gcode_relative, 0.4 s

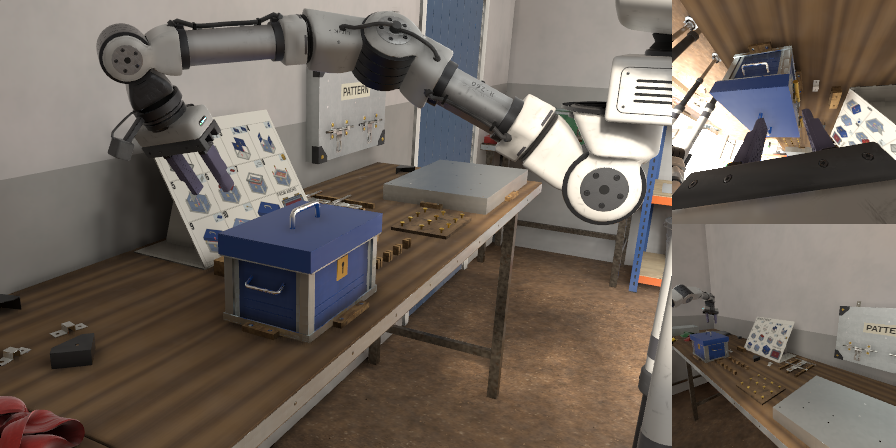R 763 223 229, -19 -50 -84, 98 -2 -21, 50. Base. Camera 166 966 445, 44 -85 -28, -89 -46 2

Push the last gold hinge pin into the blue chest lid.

M2
